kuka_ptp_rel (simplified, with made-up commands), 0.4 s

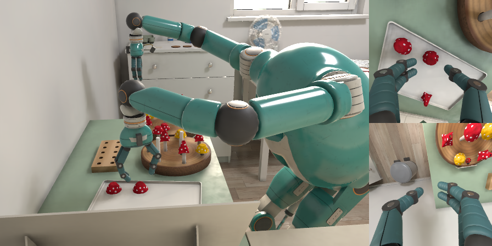R joints 107 98 -62 75 100 -104 -68, 506 -526 203, -1 0 -100, 29 96 0, 28, tips 0 -23 146, 12 22 146, -12 22 146. L joints 111 43 -68 75 -93 94 -117, 598 78 63, 0 1 -100, -99 -11 0, 55, tips 0 36 146, 12 -35 147, -12 -35 146. Torso joints 349. Base. Camera 677 874 528, -24 -90 -37, -96 27 -1

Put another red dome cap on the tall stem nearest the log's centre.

R: GRIP(27.9)
L: PTP_REL {A1 -2.52, A2 -0.31, A3 -0.81, A4 0.30, A5 -1.55, A6 -2.85, A7 -0.11}
L: GRIP(39.3)
L: SET_thumb({thumb_x 0.0, thumb_y -9.2, thumb_z 0.0})
L: SET_index({index_x 0.0, index_y 8.1, index_z 0.1})
L: SET_middle({middle_x 0.0, middle_y 7.9, middle_z 0.0})
